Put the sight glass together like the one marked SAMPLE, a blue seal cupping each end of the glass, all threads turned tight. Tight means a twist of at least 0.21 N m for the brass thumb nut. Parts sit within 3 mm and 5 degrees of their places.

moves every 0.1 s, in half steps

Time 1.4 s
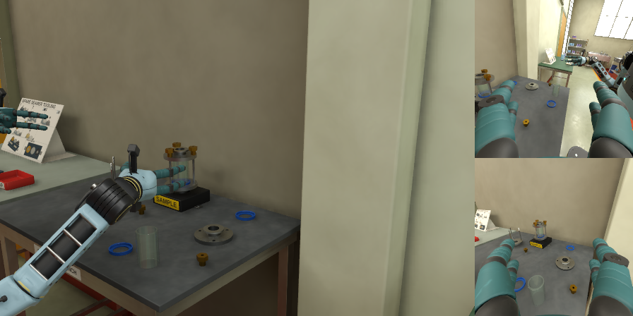C515 R449581506519507598598501481112t519434631i519566631m481566631r481434631e383621424 L337568596590509457458488410112t519566631i519434631m481434631r481566631e280620569

R499500498 L499500498
B503498494
B511492479
B521484461
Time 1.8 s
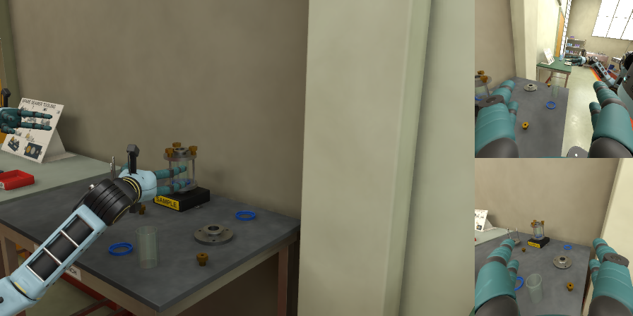C515 R452580502523507597597501477112t519434631i519566631m481566631r481434631e384621422 L342568595588508454455489411112t519566631i519434631m481434631r481566631e284620570

B528478447
R514506496 B530476443
B527479448
B520485462
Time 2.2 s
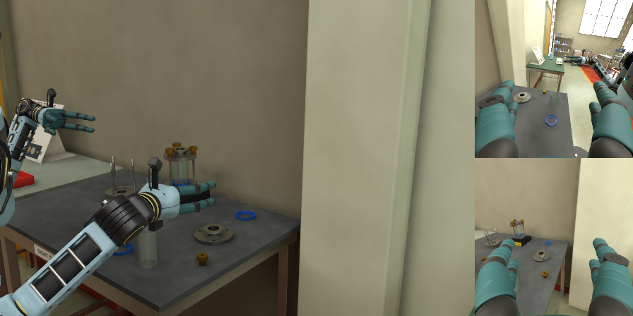C515 R470582480538507592593502462112t519434631i519566631m481566631r481434631e387621413 L377568589580510441442488419112t519566631i519434631m481434631r481566631e312620574

B510493481
L483498503
hold
hold
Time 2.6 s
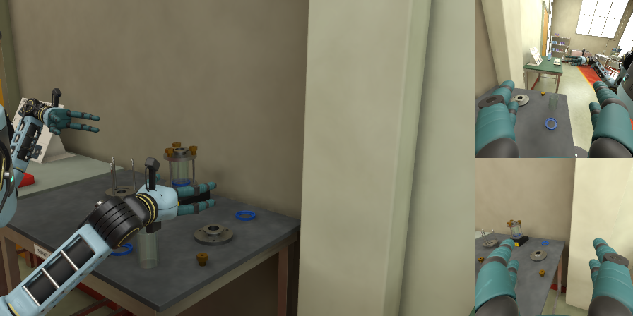C515 R469581478539507592592501461112t519434631i519566631m481566631r481434631e388621411 L377568589579509439440489420112t519566631i519434631m481434631r481566631e317620575

hold
hold
hold
hold
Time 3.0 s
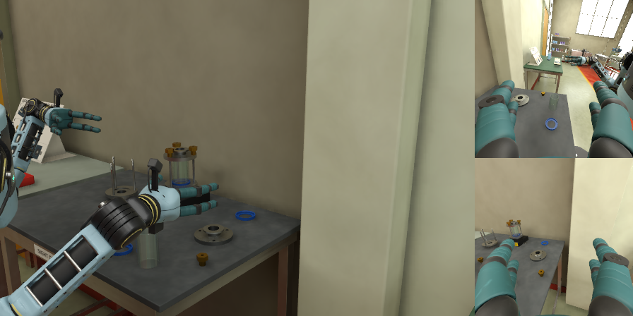C515 R470581478539507592592501461112t519434631i519566631m481566631r481434631e388621411 L379568589579509439440488420112t519566631i519434631m481434631r481566631e317620575

hold
R526500489493504509500t500511500i500490500m500490500r500510500 L502534496501500506500t500489500i500511500m500511500r500489500e469498483
R558504477485508518500t500512500i500488500m500488500r500512500 L513570490503500517500t500488500i500512500m500512500r500488500e436492471
R589506466473516530500t500511500i500489500m500489500r500511500 L525608480508500533500t500489500i500511500m500511500r500489500e415482467
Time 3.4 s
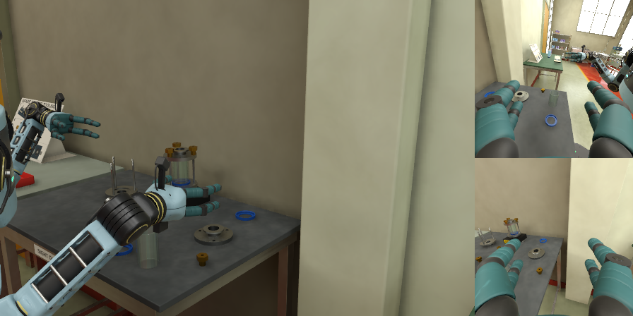C515 R475582476540513590591505459096t519444631i519557632m481557632r481443632e392619409 L380574588579513440441486420096t519556631i519443631m481443631r481557631e314620573

R602508460464526542500t500499500i500499500m500499500r500501500 L534630471511498549500t500489500i500511500m500511500r500489500e421478473
R610506458459536548500t500509501i500487502m500487502r500513502 L541642459514496559500t500498500i500501500m500501500r500499500e438478481
R613504456456544547500t500504500i500496500m500496500r500504500 L547646454515494565500t500491500i500514501m500514501r500486501
R615504455455550545500t500503499i500498499m500498499r500502499 L552642446518492566500t500497500i500503500m500503500r500497500
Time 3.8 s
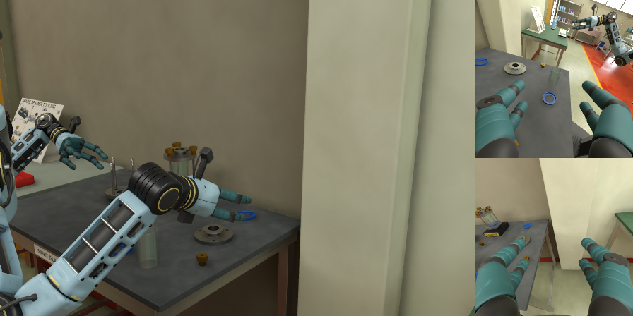C515 R493584470548543577580515442082t519451632i519549632m481549632r481451632e410607400 L387597582571540442449474418079t519547632i519452632m481452632r481548632e303617569

R615504455456554543500t500500499i500499499m500499499r500501499e611388479 L556638441519490568500t500496499i500503499m500503499r500497499
R617506454457558537500t500515500i500478499m500478499r500522499e605396505 L561634434521488567500t500497500i500502500m500502500r500498500
R616506452458562532500t500501500i500500499m500501500r500500499e599414534 L565632429520488565500t500485499i500522498m500522498r500478498
R617506454459566525500t500497500m500505499e593430559 L566626423521486562500t500501500i500501500m500501500r500499500e546490566
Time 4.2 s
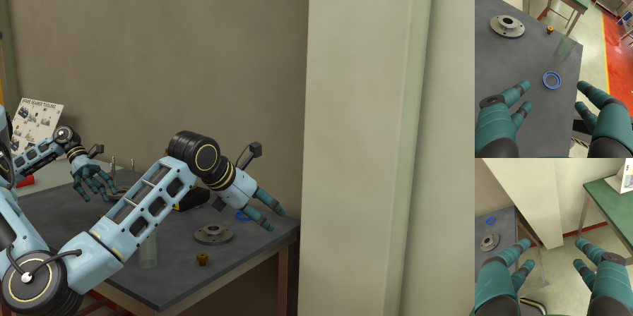C515 R512586463554569547555513418070t519456632i519542632m481542632r481458632e427591399 L397620572553569451464466413059t519538631i519463632m481463632r481537632e301614574

R613504456460566519500m500511499 L566620423522484557500t500504500e573502561
R602504460468554512500 L559602430519486544500e577514540
R584502469478536506500 L549580441514490527500
R552500478487520501500 L530548461508496514500
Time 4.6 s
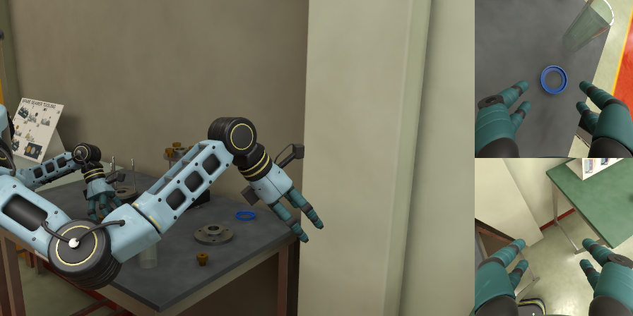C515 R529588456557579520530502405084t519450631i519550631m481550631r481450631e439583411 L407637561538584461478467408074t519545631i519455631m481455631r481545632e312615582

hold
R507498496
hold
hold
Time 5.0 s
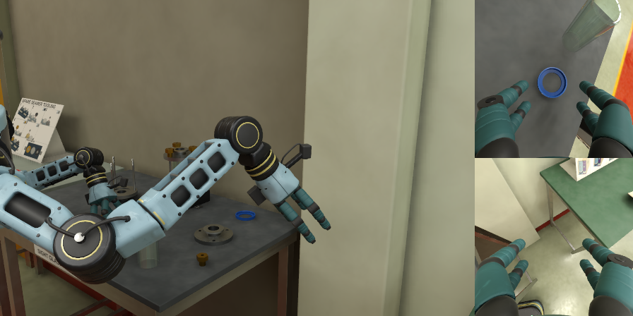C515 R531588455559579517527500404084t519450631i519550631m481550631r481450631e441582413 L408638559537585462479468408074t519545631i519455631m481455631r481545631e315616582

R498498501
hold
hold
R495496499
hold
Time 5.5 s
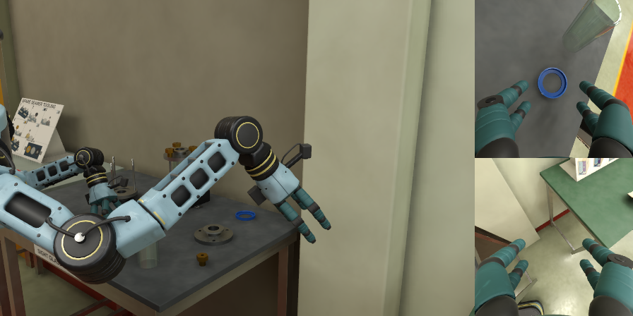C515 R531587455559579516527500404084t519450631i519550631m481550631r481450631e441582413 L408638559537585462479468408074t519545631i519455631m481455631r481545631e315616582

R496496500
hold
hold
L505504492510500508500
L513508483521500520500
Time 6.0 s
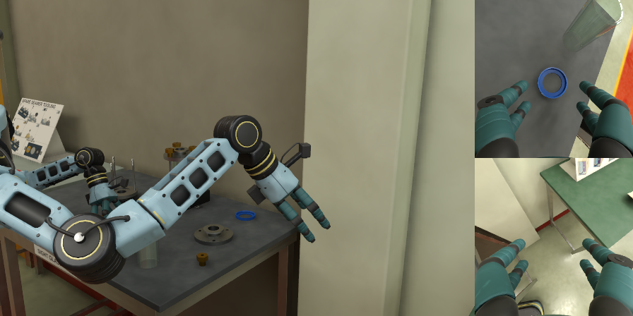C515 R531587455559579516527500404084t519450631i519550631m481550631r481450631e441582413 L408639559535586464479469407075t519545631i519455631m481455631r481545631e315616582

L521512476534500533500
L525516471542500540500e631496529
L524520474547500544500e642482532
L522524478547500544500e639472527
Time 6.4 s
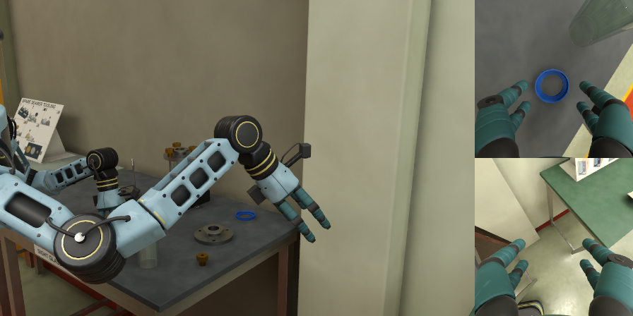C515 R531587455559579516527500404084t519450631i519550631m481550631r481450631e441582413 L412642555514598484484487402075t519545631i519455631m481455631r481545631e333616587

L513530487539498535500e610470521
L507534491528500523500e572474515
L501536497514500512500e537480515
L497532499e514486512
